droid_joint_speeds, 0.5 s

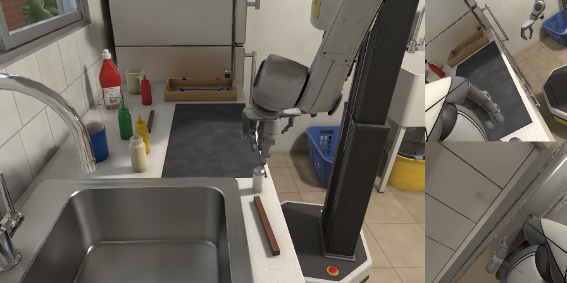R joints -19 41 -64 69 -95 -46 150, 178 -300 663, 26 0 -97, 97 1 26, 15, tips 16 35 135, 25 66 135, 7 66 135, -11 66 131. L joints 50 111 -123 102 0 42 28, 258 571 1024, 0 0 -100, -33 94 0, 41, tips 14 -22 134, 26 -79 136, 7 -80 136, -11 -43 71. Torso joints 924. Base. Camera 252 1232 1400, 16 -87 -47, -98 -18 0

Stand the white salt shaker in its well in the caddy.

[0.00, 0.00, 0.00, 0.00, 0.00, 0.00, 0.00, 0.86, 0.000, 0.000, 0.000, 0.000, 0.000, 0.000, 0.000, 0.000, 0.000, 0.000, 0.000, 0.000, -0.12, -0.20, -0.03, -0.04, 0.28, -0.11, -0.27, 0.60, 0.000, 0.000, 0.000, 0.000, 0.000, 0.000, 0.000, 0.000, 0.000, 0.000, 0.000, 0.000, 0.000, 0.000, 0.000, 0.000]
